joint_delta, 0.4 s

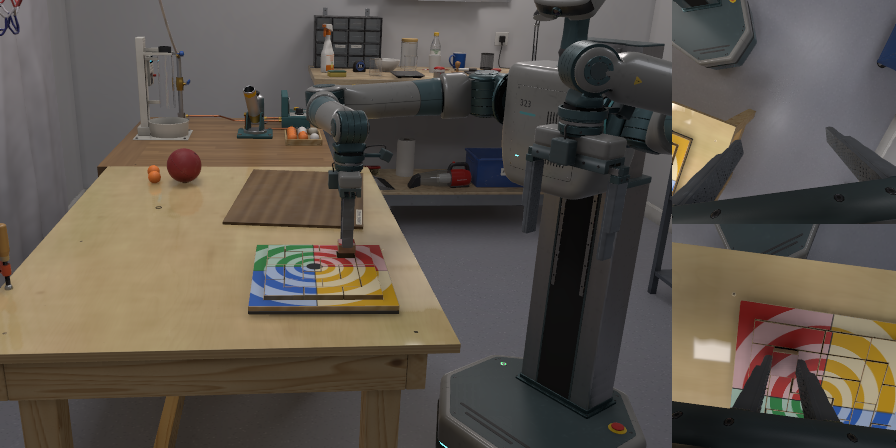R joints 85 35 -86 105 -94 92 -78, 587 -155 69, 0 0 -100, 53 85 -1, 38. L joints 110 58 -94 92 101 -103 35, 603 427 258, 0 0 -100, 0 100 0, 128. Torso joints 599. Base. Camera 1484 1032 620, -56 -76 -33, -81 58 2

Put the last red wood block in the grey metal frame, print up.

R495500498499494495499488 B500500500
